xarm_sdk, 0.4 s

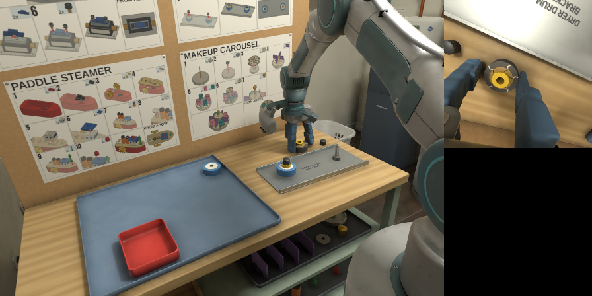R 628 -337 14, 0 0 -100, 13 99 0, 65. Camera -20 404 528, 73 -51 -46, -60 -80 -8
arm.set_servo_cartesian([628.1, -337.4, 14.0, -180.0, 0.2, 172.6])
arm.set_gripper_position(618)

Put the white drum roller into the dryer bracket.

arm.set_servo_cartesian([628.5, -334.4, 27.4, -180.0, 0.3, 172.5])
arm.set_gripper_position(630)
